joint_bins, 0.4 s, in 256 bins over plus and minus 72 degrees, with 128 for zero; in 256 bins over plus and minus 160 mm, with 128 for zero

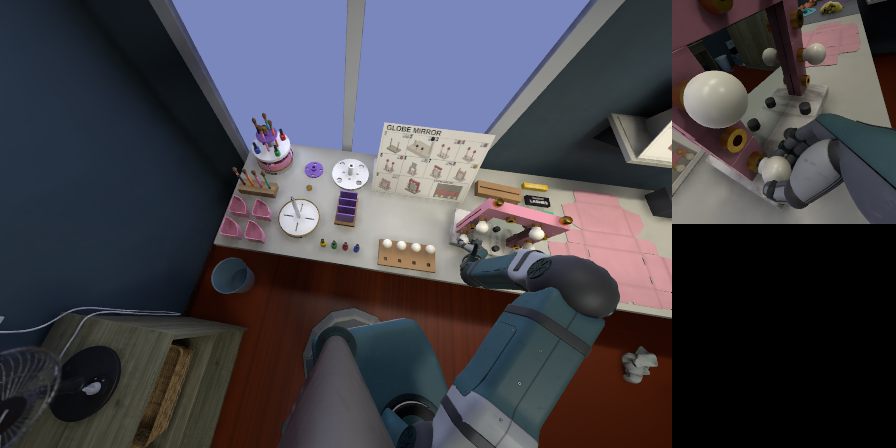R joints -40 69 100 -36 81, 504 423 63, 1 79 -62, 91 -26 -32, 28, tips 15 25 124, 24 67 126, 7 68 125. Torso joints 766. Base. Head 80 67. Camera -50 231 913, 7 38 -92, 99 -17 0

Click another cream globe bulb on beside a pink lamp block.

128 128 127 129 128 34 128 128 128 128 128 128 128 128 128 128 128 128 128 128 128
